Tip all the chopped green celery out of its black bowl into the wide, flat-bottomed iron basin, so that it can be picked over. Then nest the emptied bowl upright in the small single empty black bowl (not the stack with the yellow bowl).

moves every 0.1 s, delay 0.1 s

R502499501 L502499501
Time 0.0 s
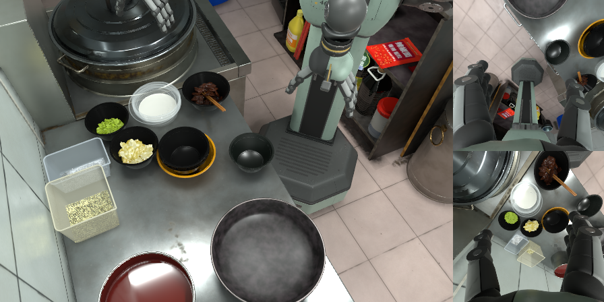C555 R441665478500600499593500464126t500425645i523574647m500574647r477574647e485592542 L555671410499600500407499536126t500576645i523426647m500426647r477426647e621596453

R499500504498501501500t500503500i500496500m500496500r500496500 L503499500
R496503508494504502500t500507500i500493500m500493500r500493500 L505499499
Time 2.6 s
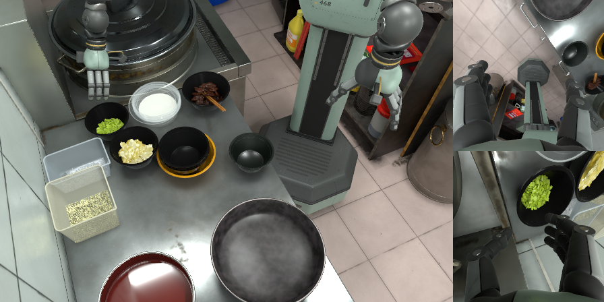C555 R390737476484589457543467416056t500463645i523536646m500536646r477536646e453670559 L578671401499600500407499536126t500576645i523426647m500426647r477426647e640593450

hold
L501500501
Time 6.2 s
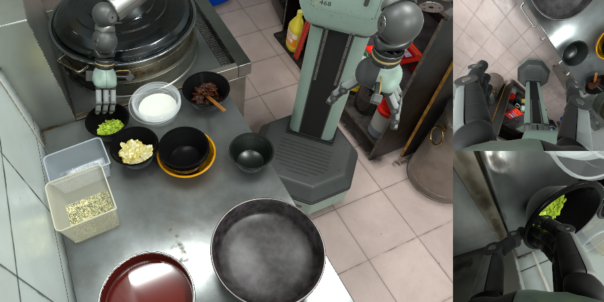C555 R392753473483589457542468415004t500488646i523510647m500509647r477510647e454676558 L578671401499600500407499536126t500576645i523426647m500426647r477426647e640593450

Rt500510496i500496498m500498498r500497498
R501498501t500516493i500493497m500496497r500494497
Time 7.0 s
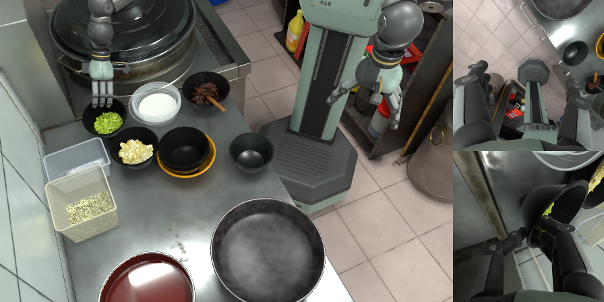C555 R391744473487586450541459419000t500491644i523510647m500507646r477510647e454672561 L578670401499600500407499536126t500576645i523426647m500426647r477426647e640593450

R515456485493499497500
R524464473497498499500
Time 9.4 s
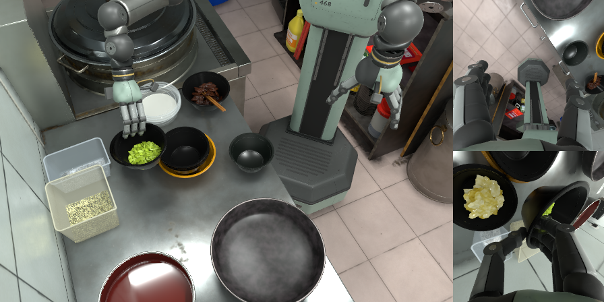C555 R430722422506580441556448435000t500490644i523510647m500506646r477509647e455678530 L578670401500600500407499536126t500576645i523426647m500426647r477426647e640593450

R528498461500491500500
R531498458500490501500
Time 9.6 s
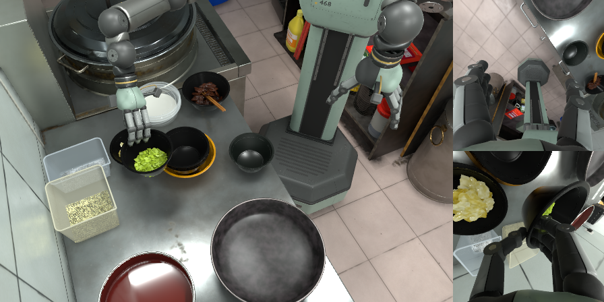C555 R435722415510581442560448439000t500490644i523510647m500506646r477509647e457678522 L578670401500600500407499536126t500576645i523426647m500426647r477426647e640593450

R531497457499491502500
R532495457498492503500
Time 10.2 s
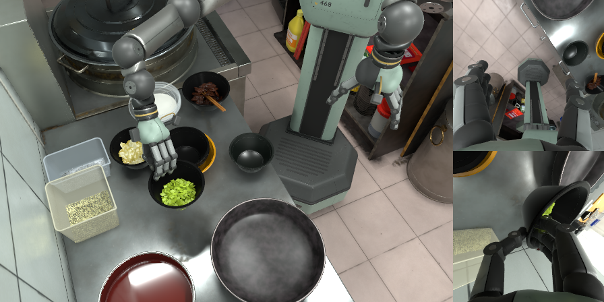C555 R455720386516579441574451455000t500490644i523510647m500506646r477509647e469673497 L578670401500600500407499536126t500576645i523426647m500426647r477426647e640593450

R535496459495491510500
R535499461494490512500
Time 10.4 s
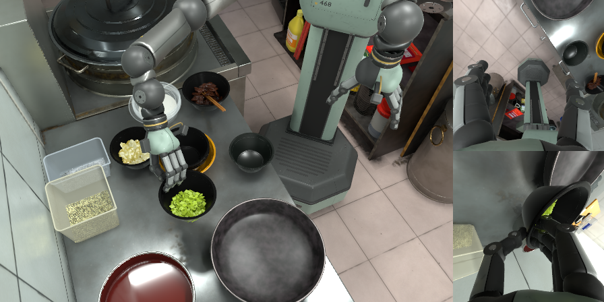C555 R463719376516578440581454463000t500490644i523510647m500506645r477509647e474671490 L578670401500600500407500536126t500576645i523426647m500426647r477426647e640593450

R534502463493490514500
R532504467493490515500
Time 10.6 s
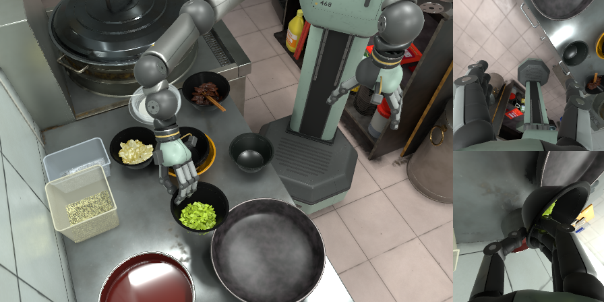C555 R470719367514577438587460470000t500490644i523510647m500506645r477509647e479670484 L578670401499600500407499536126t500576645i523426647m500426647r477426647e640593450

R529504472494490515500
R526504477495491515500
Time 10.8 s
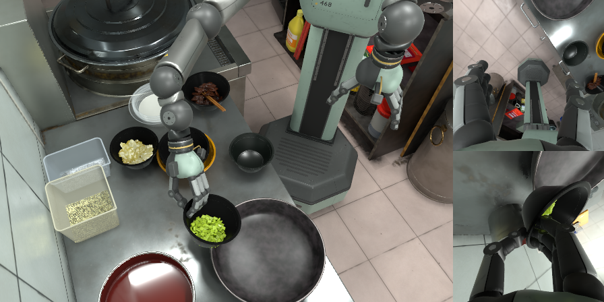C555 R477720359510575435593469479000t500490644i523510647m500506645r477509647e484670480 L578670401499600500407499536126t500576645i523426647m500426647r477426647e640593450

R524504481494491515500
R522504484494491516500
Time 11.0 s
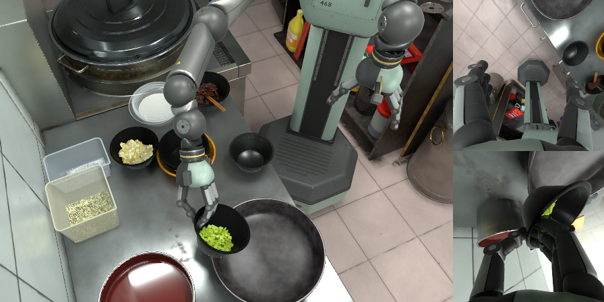C555 R482721354506574433597480487000t500490644i523510647m500506645r477509647e488671477 L578670401499600500407499536126t500576645i523426647m500426647r477426647e640593450

R519503487495492517500
R519500488495493517500
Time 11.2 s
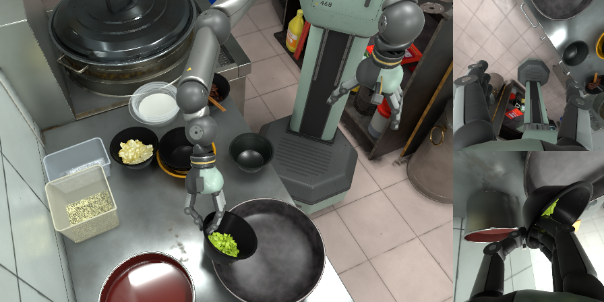C555 R487722350502571430599491494000t500490644i523510647m500506645r477509647e490672476 L578670401499600500407499536126t500576645i523426647m500426647r477426647e640593450

R518499490495494517500
R516498493496494518500
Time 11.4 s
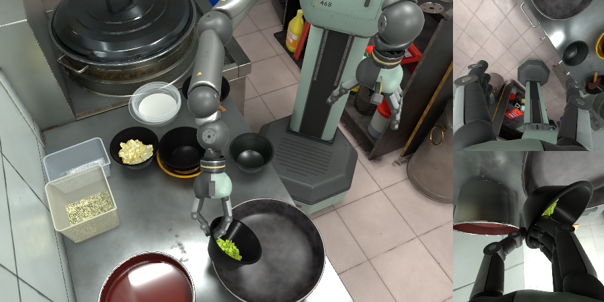C555 R491723347497569428600504500000t500490644i523510647m500506645r477509647e491673475 L578670401499600500407499536126t500576645i523426647m500426647r477426647e640593450

R516497495496494518500
R515494496495495517500
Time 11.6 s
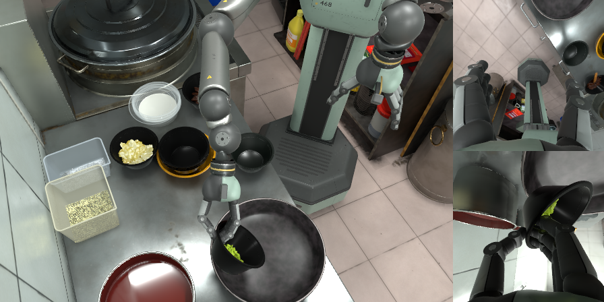C555 R494722344491566425598518504000t500490644i523510647m500506645r477509647e492674474 L578670401499600500407499536126t500576645i523426647m500426647r477426647e640593450

R514493498496495517500
R514492500496495517500
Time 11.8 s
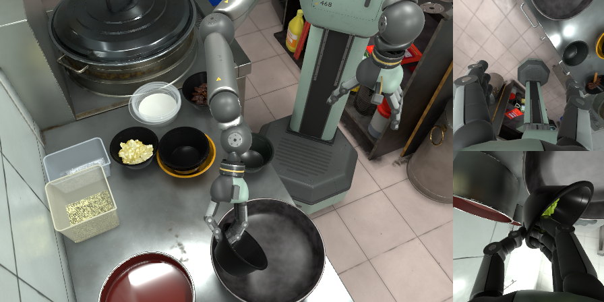C555 R497721343486562423595531508000t500490645i523510647m500506645r477509647e492674474 L579670401499600500407499536126t500576645i523426647m500426647r477426647e640593450

R514490502496496518500
R514489504496496518500t500512495i500489495
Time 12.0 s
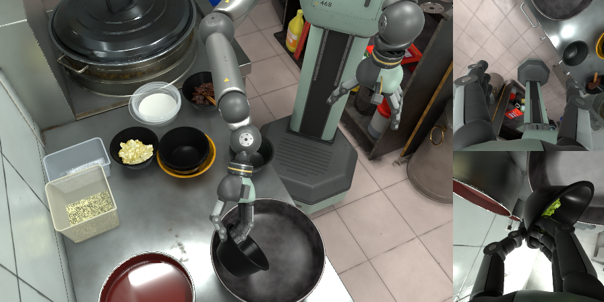C555 R500720343481557420589543510000t500490645i523510647m500506645r477509647e492673475 L578670401499600500407499536126t500576645i523426647m500426647r477426647e640593450

R515489505497496518500
R515491507497497518500
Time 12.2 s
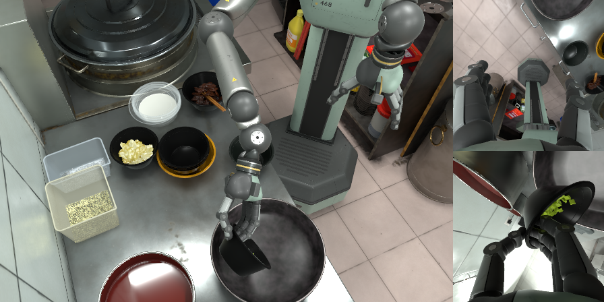C555 R503717343476552418582556511000t500490645i523510647m500506645r477509647e491672475 L578670401499600500407499536126t500576645i523426647m500426647r477426647e640593450

R516491507497497519500e506489495
R517493508497498519500e508490494
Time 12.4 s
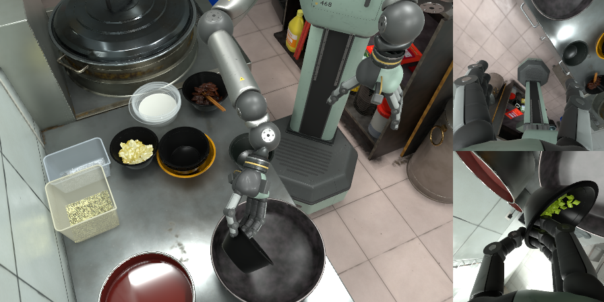C555 R506715344471547416573567512000t500490645i523509647m500506645r477509647e491671475 L578670401499600500407499536126t500576645i523426647m500426647r477426647e640593450

R518493508497498518500
R518496508498499518500
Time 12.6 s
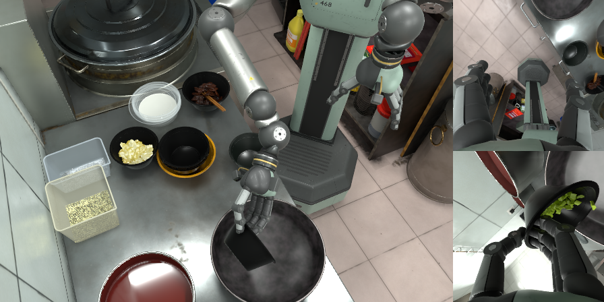C555 R510714346466540415562577511000t500490645i523509646m500506645r477509647e492668474 L578670401499600500407499536126t500576645i523426647m500426647r477426647e640593450

R518496508498500519500
R519498509497500519500
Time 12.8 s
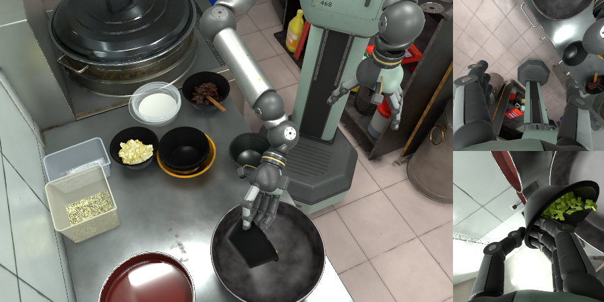C555 R513713347462534414551585511000t500490645i523509646m500506645r477509647e494667472 L579670401499600500407499536126t500576645i523426647m500426647r477426647e640593450

R519499510497500519500
R519501510496501518500
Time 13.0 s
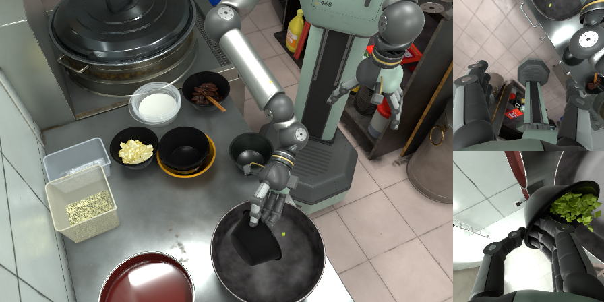C555 R517712349458526413538592509000t500490645i523509646m500506645r477509647e497665470 L579670401499600500407499536126t500576645i523426647m500426647r477426647e640593450

R518502510495502518500
R519504511494502518500
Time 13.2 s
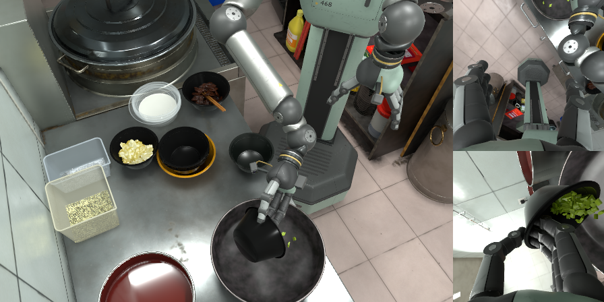C555 R521713351454518413525597506000t500490645i523509646m500506645r477509647e501664468 L579670401499600500407499536126t500576645i523426647m500426647r477426647e640593450

R518506511493502517500
R517508511492502517500
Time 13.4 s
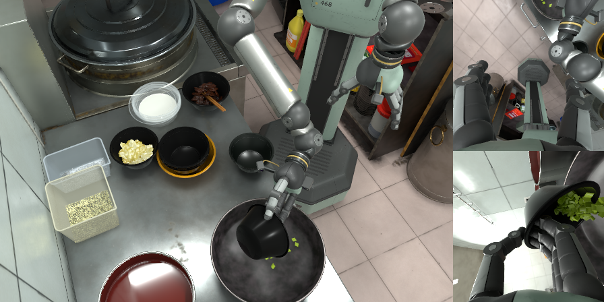C555 R525713353451507413511599502000t500490645i523509646m500506645r477509647e507664466 L579670401499600500407499536126t500576645i523426647m500426647r477426647e640593450

R516509512491502516500
R514509511491502514500
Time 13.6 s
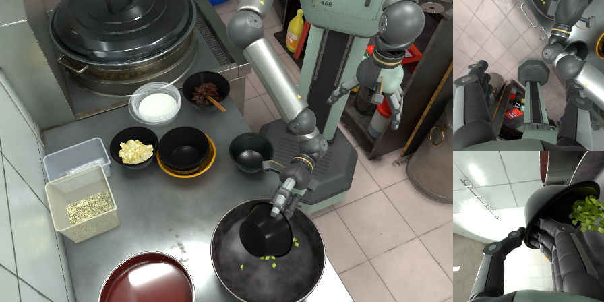C555 R529715355450495414499600496000t500490645i523509646m500506645r477509647e513665464 L579670401499600500407499536126t500576645i523426647m500426647r477426647e640593450

R512509510492501512500
R509508508494500510500
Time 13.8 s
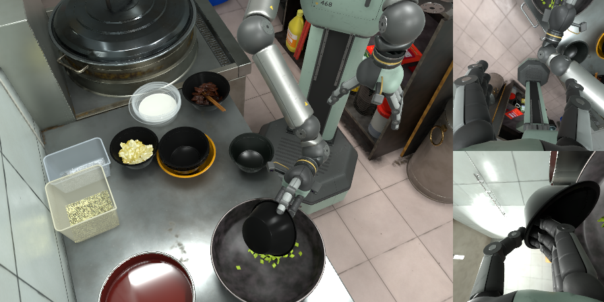C555 R532717357450484415488599489000t500490645i523509646m500506645r477509647e520668462 L579670401499600500407499536126t500576645i523426647m500426647r477426647e640593450

R505505506495500507500i500490496m500496499
R502501504
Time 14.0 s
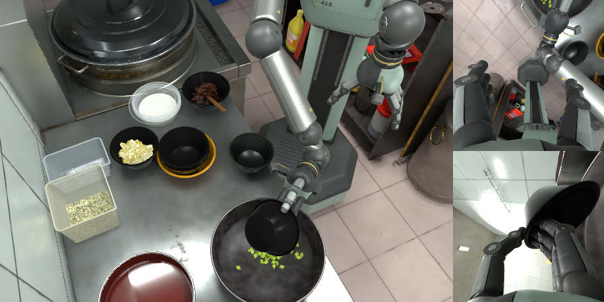C555 R535719359451476416480597484000t500490645i523509646m500506645r477509647e524671462 L579670401499600500407499536126t500576645i523426647m500426647r477426647e640593450

hold
R500499501
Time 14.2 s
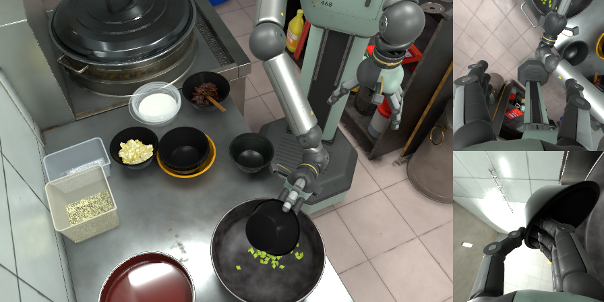C555 R535719360452473417477596482000t500490645i523509646m500506646r477509647e526672461 L579670401499600500407499536126t500576645i523426647m500426647r477426647e640593450

hold
hold
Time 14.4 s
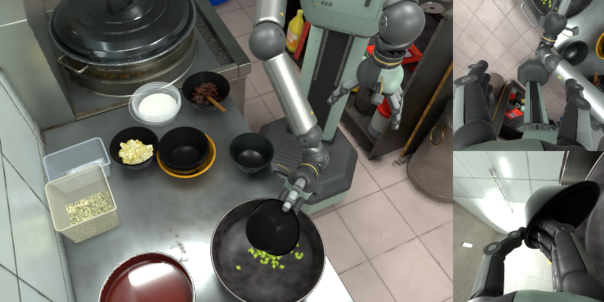C555 R535719360452473417477596482000t500490645i523509647m500506646r477509647e526672461 L579670401499600500407499536126t500576645i523426647m500426647r477426647e640593450

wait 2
R499498502
R498498502
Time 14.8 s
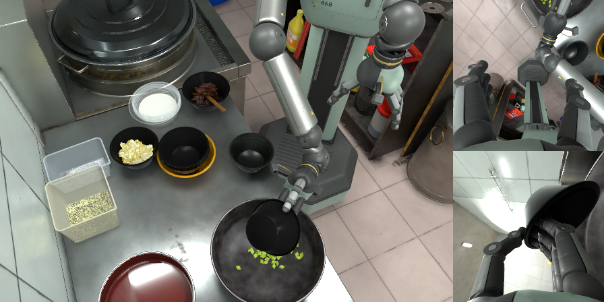C555 R535719360452473417477596482000t500490645i523509647m500506646r477509647e526672461 L579670401499600500407499536126t500576645i523426647m500426647r477426647e640593450

hold
hold
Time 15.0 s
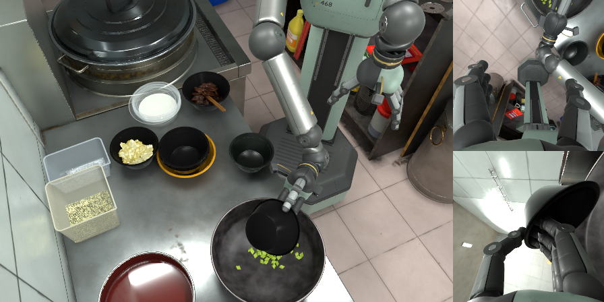C555 R535719360452473417477596482000t500490645i523509647m500506646r477509647e526672461 L579670401499600500407499536126t500576645i523426647m500426647r477426647e640593450

hold
R497496499502500497500
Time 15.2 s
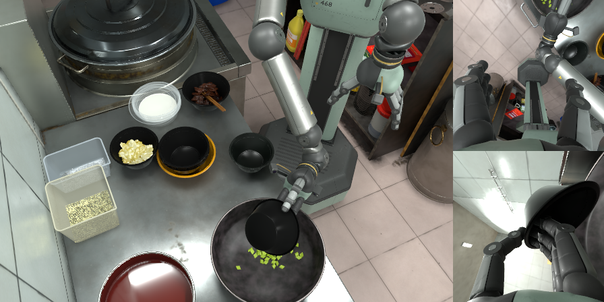C555 R535719360452473417477596482000t500490645i523509647m500506646r477509647e526672461 L579670401499600500407499536126t500576645i523426647m500426647r477426647e640593450

R493492496505500493500
R488488493508500489500
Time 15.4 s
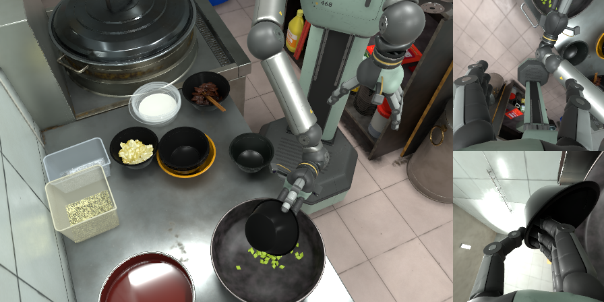C555 R534718359451476416480597484000t500490645i523509647m500506646r477509647e525671461 L579671401499600500407499536126t500576645i523426647m500426647r477426647e640593450

R487486492510500487500
R485484490511500486500
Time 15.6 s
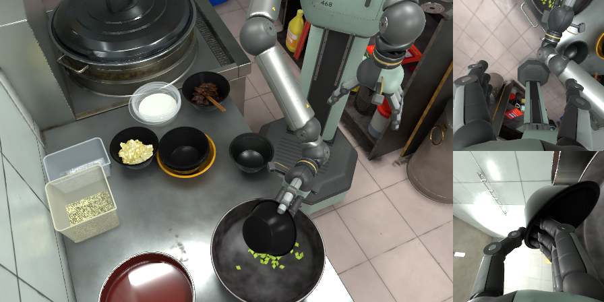C555 R531716357449487415489599491000t500490645i523509647m500506646r477509647e520668462 L579670401499600500407499536126t500576645i523426647m500426647r477426647e640593450

R484484489511500486500
R483483490510499485500
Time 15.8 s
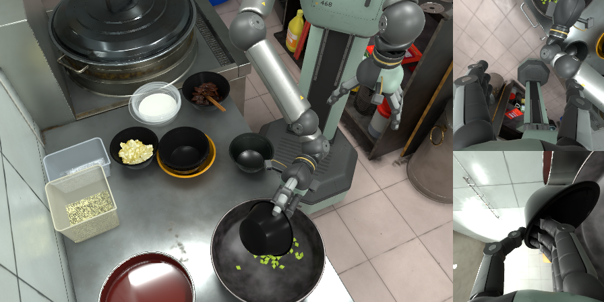C555 R528713354448500414500600500000t500490645i523509647m500506646r477509647e513666464 L579670401499600500407499536126t500576645i523426647m500426647r477426647e640593450

R483484491509499484500
R482485494508499483500
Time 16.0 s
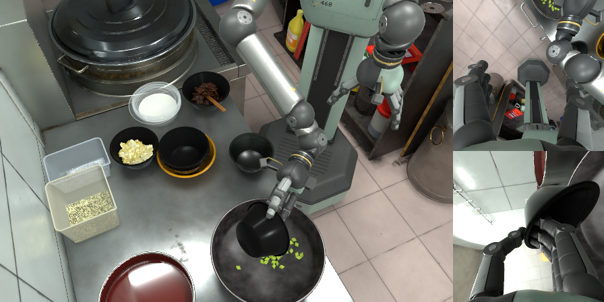C555 R524710352450512414512599507000t500490645i523509647m500506646r477509647e506665466 L579670401499600500407499536126t500576645i523426647m500426647r477426647e640593450

R482486497507499483500
R483488501506499483500
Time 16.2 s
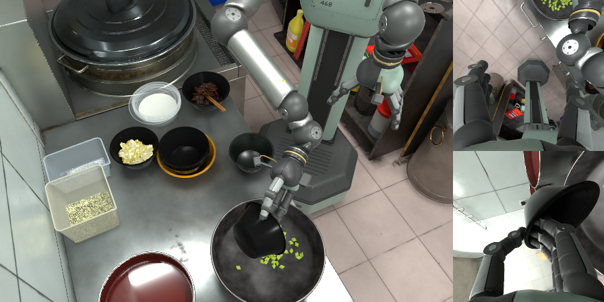C555 R520707350453524415525596513000t500490645i523509647m500506646r477509647e501665469 L579670401499600500407499536126t500576645i523426647m500426647r477426647e640593450

R483489504505500482500m500495497r500490495
R484491507504501482500
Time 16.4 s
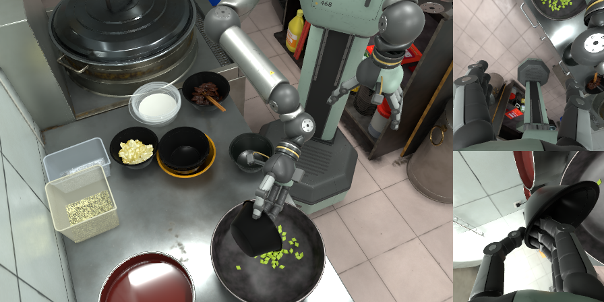C555 R516705351457534416537591518000t500490645i523509647m500506646r477509647e496666471 L579670401499600500407499536126t500576645i523426647m500426647r477426647e640593450

R485492510504501482500
R486494514504501482500
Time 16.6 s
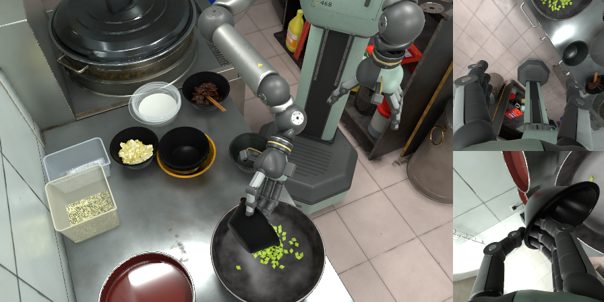C555 R513704352462542418549585520000t500490645i523510647m500506645r477508646e492668474 L578670401499600500407499536126t500576645i523426647m500426647r477426647e640593450

R485494517504502482500
R487496520504503482500
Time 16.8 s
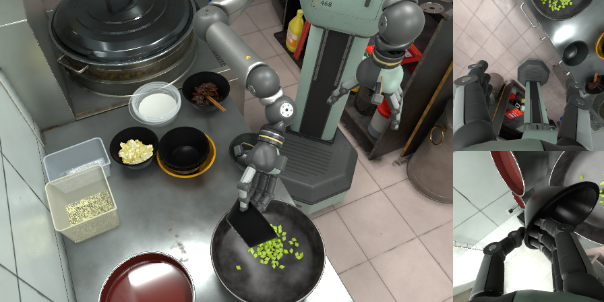C555 R510703355467550420561576522000t500490645i523510647m500506645r477508646e488670477 L579670401499600500407499536126t500576645i523426647m500426647r477426647e640593450

R488497522504503482500
R489500525504504482500
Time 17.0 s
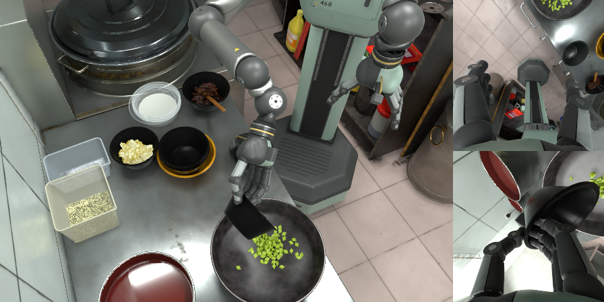C555 R507703360473556422571566523000t500490645i523510647m500506645r477508646e485672479 L578670401499600500407499536126t500576645i523426647m500426647r477426647e640593450

R490501528504504483500e487503513
R492502530505504483500e487502513
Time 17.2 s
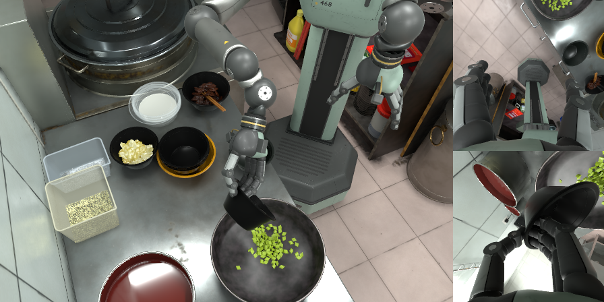C555 R504703365479562424581555522000t500490645i523510647m500506645r477508646e481674483 L578670401499600500407499536126t500576645i523426647m500426647r477426647e640593450

R492503531505505483500e488506514
R493507531506506483500
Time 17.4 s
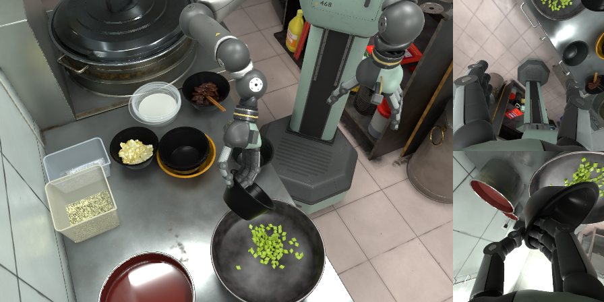C555 R503704372485567427588543522000t500490645i523510647m500506645r477508646e478674486 L578670401499600500407499536126t500576645i523426647m500426647r477426647e640593450

R494508532506506483500
R496510533506506483500e485500518
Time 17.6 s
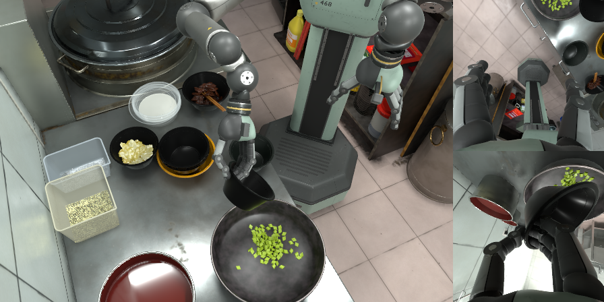C555 R501706379491572431593530519000t500490645i523510647m500506645r477508646e475676490 L578670401499600500407499536126t500576645i523426647m500426647r477426647e640593450

R496511533506506484500e482493521
R497513534507506484500e482491523
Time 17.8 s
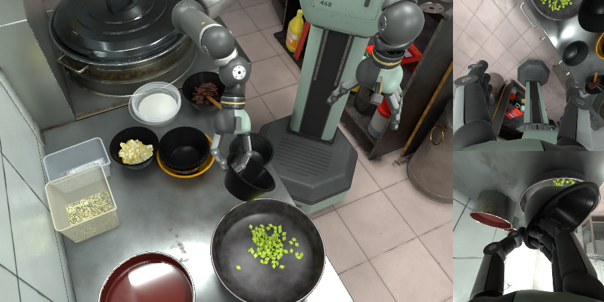C555 R500708386497575434597518515000t500490645i523510647m500506645r477508646e471677494 L578671401499600500407499536126t500576645i523426647m500426647r477426647e640593450

R499514536507507484500e483491524
R500515535507507484500e484491525
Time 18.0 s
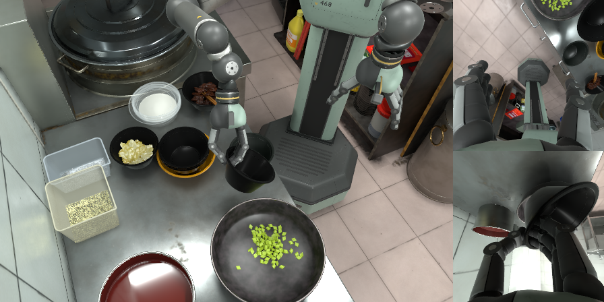C555 R499712394503579438599505511000t500490645i523510647m500506645r477508646e467675500 L578670401499600500407499536126t500576645i523426647m500426647r477426647e640593450

R501517537508508484500e485494526
R502517537508508485500e487497526
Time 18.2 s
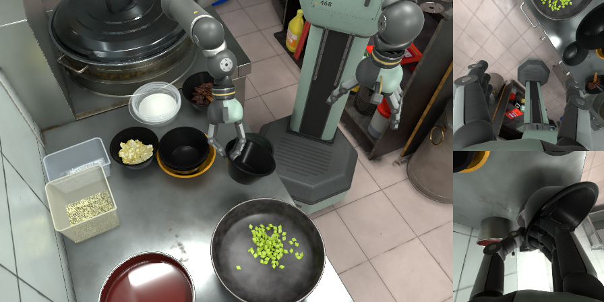C555 R499715401509581442600492505000t500490645i523510647m500506645r477508646e463673506 L578670401499600500407499536126t500576645i523426647m500426647r477426647e640593450

R503517538509508485500e489499525
R504517537509509486500e491503524
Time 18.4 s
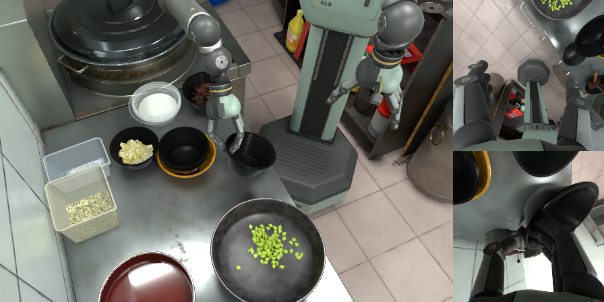C555 R500719410515583446598481498000t500490645i523510647m500506645r477508646e460672512 L578670401499600500407499536126t500576645i523426647m500426647r477426647e640593450

R505518538508510487500
R506518536507510489500
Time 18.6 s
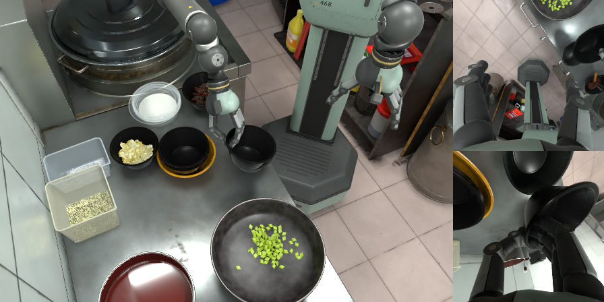C555 R501724418520585451595471489000t500490645i523510647m500506645r477508646e457672518 L578670401499600500407499536126t500576645i523426647m500426647r477426647e640593450

R506517533506510491500
R506515528505509493500
